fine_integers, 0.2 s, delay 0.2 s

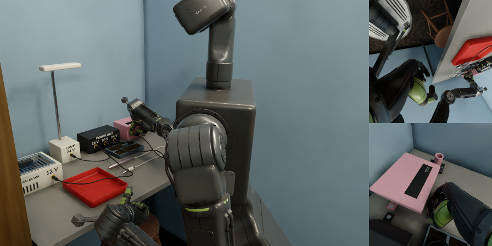R 483 -673 22, 44 -1 -90, -47 -86 -22, 0, tips 16 36 106, 19 55 108, 6 45 63, -11 43 56, -22 42 51. L 258 -31 99, 11 -97 19, 12 21 97, 14, tips 17 -27 106, 17 -67 107, 7 -44 74, -10 -41 66, -22 -39 59. Base. Camera -28 733 624, 16 -93 -33, -98 -18 2
48308,-67320,2215,-28508,7937,-6657,0,1625,3596,10577,1854,5545,10850,623,4535,6253,-1050,4285,5614,-2250,4150,5058,25827,-3108,9869,13651,1747,-216,1408,1701,-2663,10617,1736,-6744,10746,667,-4398,7357,-973,-4055,6575,-2171,-3922,5904,0,0,0

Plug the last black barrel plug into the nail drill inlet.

49215,-67816,2482,-28515,7913,-6759,0,2245,6200,8460,2654,2545,8050,623,4466,6237,-1061,4278,5592,-2164,4221,5014,25921,-3156,9841,13660,1757,-222,1448,1734,-2604,10631,1738,-6750,10742,669,-4403,7329,-976,-4083,6534,-2135,-3932,5864,6,-3,2
